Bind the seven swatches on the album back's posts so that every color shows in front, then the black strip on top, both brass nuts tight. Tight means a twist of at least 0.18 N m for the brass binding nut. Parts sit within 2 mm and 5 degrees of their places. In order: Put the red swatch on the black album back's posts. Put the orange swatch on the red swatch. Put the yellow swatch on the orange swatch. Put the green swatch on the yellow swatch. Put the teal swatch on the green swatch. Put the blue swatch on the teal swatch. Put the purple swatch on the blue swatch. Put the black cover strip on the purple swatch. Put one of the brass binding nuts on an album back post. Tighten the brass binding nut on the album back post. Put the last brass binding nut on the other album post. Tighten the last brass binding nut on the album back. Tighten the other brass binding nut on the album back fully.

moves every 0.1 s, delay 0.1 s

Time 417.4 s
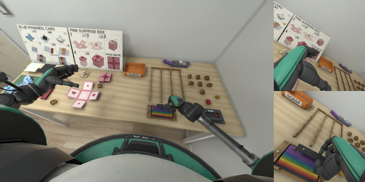C557 R548642312484599502512500599008t518530607i518562608m507545563r489542556l478542551e605585218 L432583326588533533533505406096t515512623i521394624m504394625r487393622l472396602e421592209

R486506501
R494506500500500501500
R500505500
R501504499
R500505500
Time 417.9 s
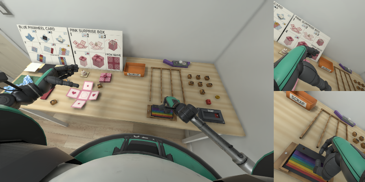C557 R544645312482598502512500599008t518530607i518562608m507545563r489542556l478542551e601589218 L432583326588533533533505406096t515512623i521394624m504394625r487393622l472396602e421592209

R500506500
hold
hold
hold
R500505500501500501500
R500509500
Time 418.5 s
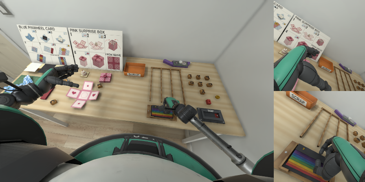C557 R544647312482598502512500599008t518530607i518562608m507545563r489542556l478542551e600589218 L432583326588533533533505406096t515512623i521394624m504394625r487393622l472396602e421592209

R500507499501500501500
hold
hold
R500501500
hold
